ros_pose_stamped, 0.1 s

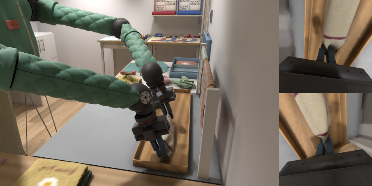R 872 -447 31, 38 -4 -93, 92 -10 38, 7. L 899 -193 31, 38 -4 -92, -92 10 -38, 8. Base. Camera 875 -1063 494, -11 92 -38, 99 12 -1
right_pose: {position: {x: 0.8719, y: -0.4471, z: 0.0310}, orientation: {x: 0.729, y: 0.657, z: 0.130, w: 0.142}}
right_gripper: {position: 0.0074}
left_pose: {position: {x: 0.8994, y: -0.1926, z: 0.0313}, orientation: {x: -0.657, y: 0.729, z: -0.145, w: 0.129}}
left_gripper: {position: 0.0079}
base: {forward: 0.0000, left: 0.0000, turn_left: 0.000}

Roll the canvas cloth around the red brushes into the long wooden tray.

right_pose: {position: {x: 0.8720, y: -0.4471, z: 0.0310}, orientation: {x: 0.729, y: 0.657, z: 0.130, w: 0.141}}
right_gripper: {position: 0.0174}
left_pose: {position: {x: 0.8992, y: -0.1927, z: 0.0315}, orientation: {x: -0.657, y: 0.729, z: -0.144, w: 0.129}}
left_gripper: {position: 0.0180}
